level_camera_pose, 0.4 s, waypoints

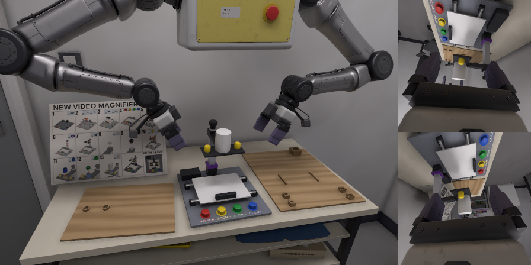R 229 333 747, -48 87 -10, 23 2 -97, 94. L -67 329 699, 48 87 13, -23 -2 97, 94. Base. Camera 584, 0 41 91, 100 -1 0
R557583437452587490523502403094 L483582425548587513477498597094 B500500500

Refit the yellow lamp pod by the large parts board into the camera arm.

done
